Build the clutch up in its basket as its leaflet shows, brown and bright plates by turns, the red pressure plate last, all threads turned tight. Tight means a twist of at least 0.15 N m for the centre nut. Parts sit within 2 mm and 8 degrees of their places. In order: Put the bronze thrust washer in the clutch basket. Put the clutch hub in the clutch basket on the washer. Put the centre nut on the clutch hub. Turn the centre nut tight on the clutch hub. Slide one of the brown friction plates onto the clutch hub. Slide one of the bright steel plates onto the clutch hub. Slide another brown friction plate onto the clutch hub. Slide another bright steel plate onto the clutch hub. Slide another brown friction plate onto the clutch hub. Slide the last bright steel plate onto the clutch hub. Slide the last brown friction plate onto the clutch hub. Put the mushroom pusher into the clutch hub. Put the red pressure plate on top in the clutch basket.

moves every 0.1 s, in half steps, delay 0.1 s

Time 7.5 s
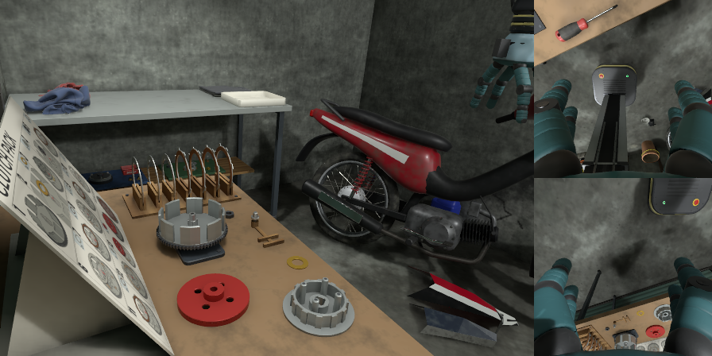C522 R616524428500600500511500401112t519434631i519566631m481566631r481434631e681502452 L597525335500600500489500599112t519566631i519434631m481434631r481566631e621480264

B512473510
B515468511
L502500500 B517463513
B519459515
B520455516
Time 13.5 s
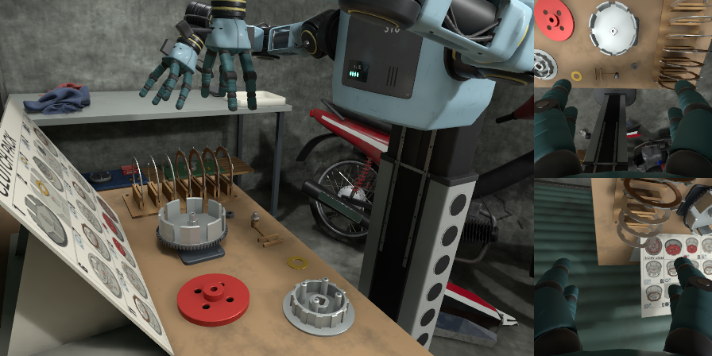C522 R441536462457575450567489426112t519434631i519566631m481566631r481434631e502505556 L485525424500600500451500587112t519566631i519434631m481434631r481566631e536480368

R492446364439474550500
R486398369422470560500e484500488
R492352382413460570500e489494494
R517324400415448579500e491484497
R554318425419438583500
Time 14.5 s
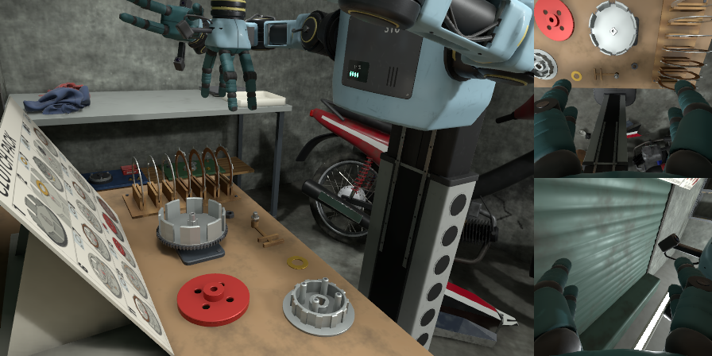C522 R462487434502478402600508500112t519434631i519566631m481566631r481434631e499497555 L485525424500600500451500587112t519566631i519434631m481434631r481566631e536480368

R611488540526418460500e507474507
R594516549547428452500e511482508 Le500502500
R580538559565438450500e513492508 Le498502500
R562556566581452449500e511496508
R549568572592466452500e511502508 Le498502500
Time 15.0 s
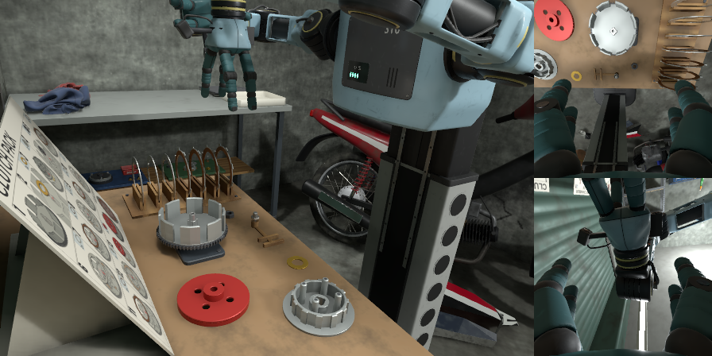C522 R479492444540503408588470537112t519434631i519566631m481566631r481434631e502493557 L485525424500600500451500587112t519566631i519434631m481434631r481566631e536480368

R548580566595470472500e498508500
R561586554588462507500
R566592539579450541500e453520469
R558590534572442562500e441510458 Le499498504
R533584533569444573500e436500451 Le500498502
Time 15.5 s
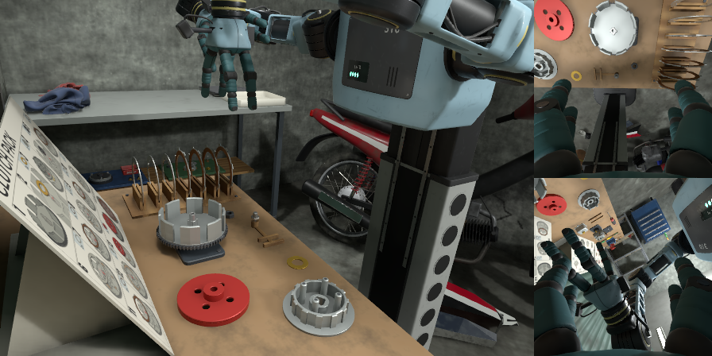C522 R490509454556552436582460540112t519434631i519566631m481566631r481434631e499495555 L485525424500600500451500587112t519566631i519434631m481434631r481566631e536480368

R508570537568450577500e440486448
R486556541566460577500e446476449
R468538541562470574500e455468454
R457522539555478571500e461466455
R450508534548484566500e468466460
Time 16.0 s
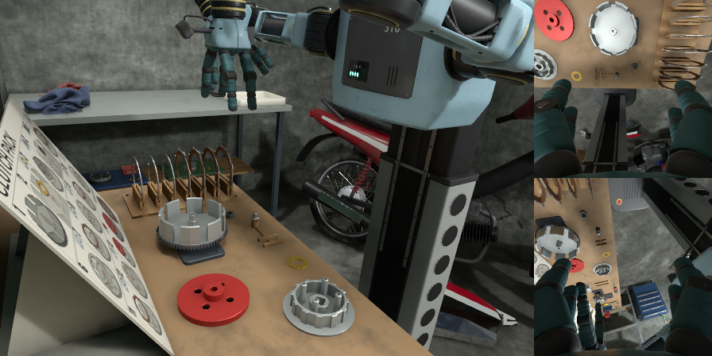C522 R486520463532592477586482548112t519434631i519566631m481566631r481434631e489491547 L485525424500600500451500587112t519566631i519434631m481434631r481566631e536480368

R452496529541490559500e475468467
R457490525536494551500e482466474
R464486519529496542500
R472486516521498533500
R481488509515500522500
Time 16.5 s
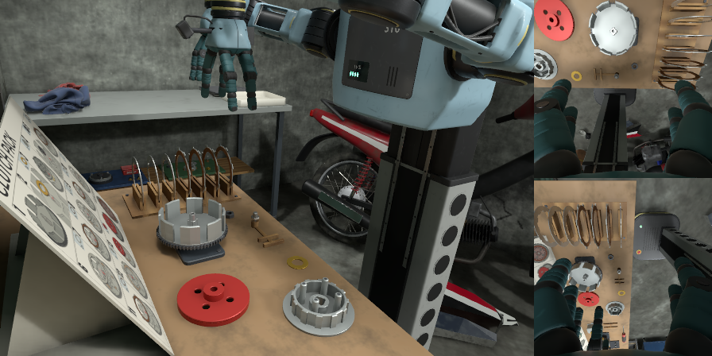C522 R477519468504600497587498549112t519434631i519566631m481566631r481434631e486486542 L485525424500600500451500587112t519566631i519434631m481434631r481566631e536480368

R491492505508500513500
hold
hold
R502498500
hold
hold
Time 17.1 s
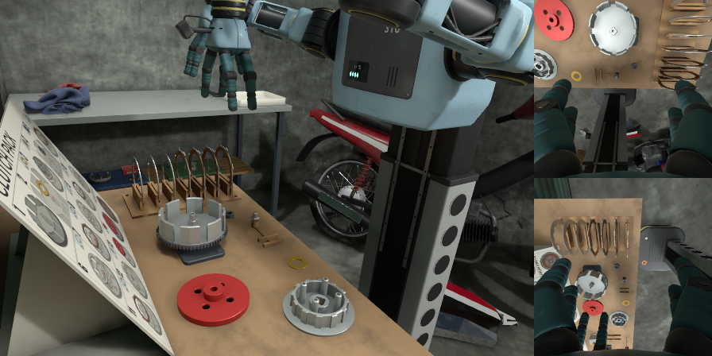C522 R476518468500600500587500549112t519434631i519566631m481566631r481434631e486485541 L485525424500600500451500587112t519566631i519434631m481434631r481566631e536480368

hold
hold
R506498499
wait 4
L531530477500492500500t500490500i500510500m500510500r500490500
L558560455500484500500t500488500i500512500m500512500r500488500
R504498497 L581586433500478500500t500489500i500511500m500511500r500489500
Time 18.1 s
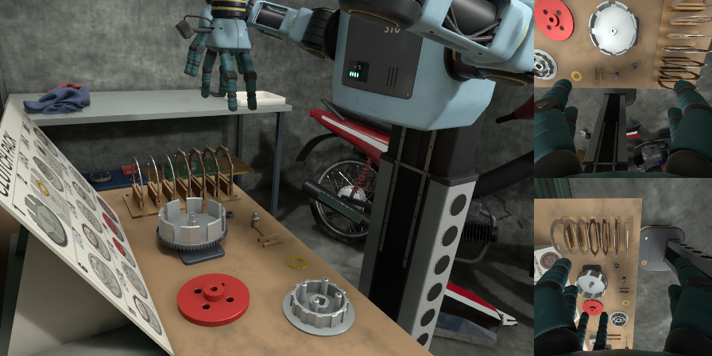C522 R476518468500600500587500549112t519434631i519566631m481566631r481434631e486485541 L487527423500600500450500586105t519560632i519439632m481439632r481561632e538481364

L592596424500476500500t500489500i500511500m500511500r500489500
L598600423500476500500t500489500i500511500m500511500r500489500
L598602425500474498500t500489500i500511500m500511500r500489500
L598600425500474498500t500489500i500511500m500511500r500489500
L598602425500474498500t500489500i500511500m500511500r500489500
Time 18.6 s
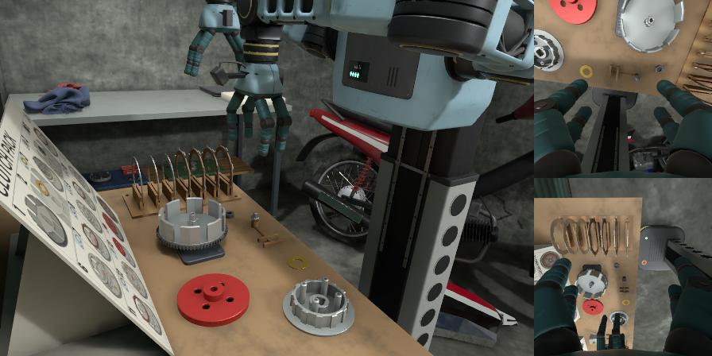C522 R476518468500600500587500549112t519434631i519566631m481566631r481434631e486485541 L503545409499600500437500577071t519543631i519456631m481456631r481545631e550490346

L596604425500474498500t500489500i500511500m500511500r500489500
L591606430500476498500t500488500i500511500m500511500r500489500
L573608445500482498500t500488500i500512500m500512500r500488500
L551608462500488500500t500494500i500512500m500512500r500488500
L529608479t500494499i500506499m500506499r500494499
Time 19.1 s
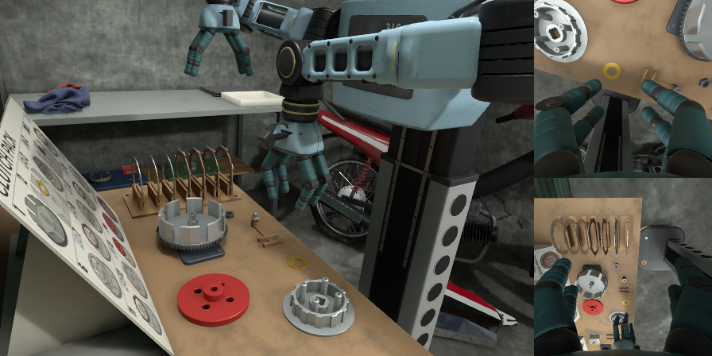C522 R476518468500600500587500549112t519434631i519566631m481566631r481434631e486485541 L519566396500600500425500567036t519524632i519472632m481472632r481528632e565499335

L515604492i500506499m500506499r500494499
L508576497t500493498i500509497m500509497r500491497
L504544499t500499500i500503500m500503500r500497500
Lt500494498i500510497m500510497r500490497
L502506502500500500500t500502501i500498501m500498501r500502501
